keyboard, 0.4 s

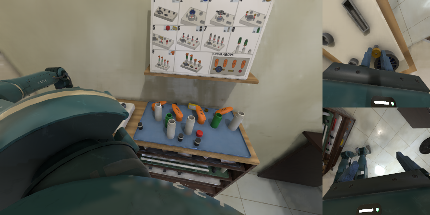R 427 271 -194, 0 100 0, 65 0 -76, 110. L -475 434 484, 0 100 0, -84 0 -54, 25. Base. Head 49 41. Camera 528, 0 66 75, 100 0 0

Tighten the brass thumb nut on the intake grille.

L> e5 x11
